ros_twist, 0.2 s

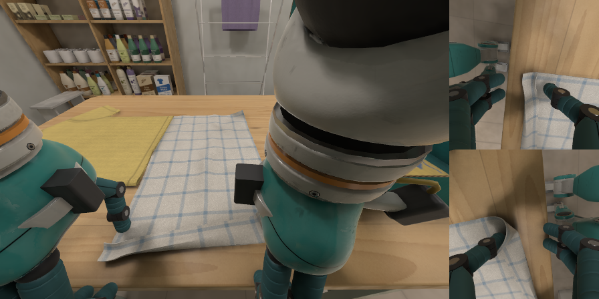R 259 -55 21, 2 -1 -100, -99 11 -2, 50, tips 0 -34 145, 12 33 147, -12 33 147. L 248 133 26, 0 1 -100, 99 11 0, 51, tips 0 35 146, 12 -33 146, -12 -33 147. Base. Head 0 40. Camera 193 0 228, 77 0 -64, 0 -100 0

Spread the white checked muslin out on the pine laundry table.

right_twist: {linear: {x: 0.001, y: 0.000, z: 0.001}, angular: {x: 0.00, y: 0.00, z: 0.00}}
right_gripper: {position: 0.050}
right_thumb: {thumb_x: 0.000, thumb_y: 0.000, thumb_z: 0.000}
right_index: {index_x: 0.000, index_y: 0.000, index_z: 0.000}
right_middle: {middle_x: 0.000, middle_y: 0.000, middle_z: 0.000}
left_twist: {linear: {x: 0.000, y: 0.000, z: 0.002}, angular: {x: 0.00, y: 0.00, z: 0.00}}
left_gripper: {position: 0.050}
left_thumb: {thumb_x: 0.000, thumb_y: 0.000, thumb_z: 0.000}
left_index: {index_x: 0.000, index_y: 0.000, index_z: 0.000}
left_middle: {middle_x: 0.000, middle_y: 0.000, middle_z: 0.000}
cmd_vel: {linear: {x: 0.000, y: 0.000}, angular: {z: 0.00}}
head: {pan: 0.00, tilt: 0.00}
